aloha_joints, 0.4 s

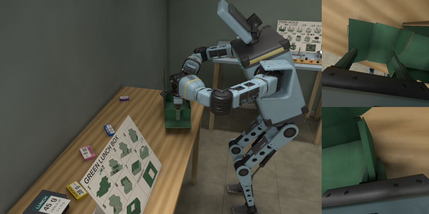R joints 98 32 -87 108 53 -82 76, 526 -112 24, 37 1 -93, 2 -100 0, 9. L joints 112 40 -88 98 88 -88 59, 520 192 99, 0 -4 -100, 2 -100 4, 90. Torso joints 414. Base. Camera 550 1523 904, 4 -87 -50, -100 -4 -2
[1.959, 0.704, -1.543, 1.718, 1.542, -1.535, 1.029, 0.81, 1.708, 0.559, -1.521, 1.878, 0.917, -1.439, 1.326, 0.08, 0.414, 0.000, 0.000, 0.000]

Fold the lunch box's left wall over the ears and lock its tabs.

[1.961, 0.880, -1.566, 1.722, 1.532, -1.542, 0.860, 0.22, 1.689, 0.560, -1.536, 1.867, 0.886, -1.410, 1.323, 0.00, 0.415, 0.000, 0.000, 0.000]
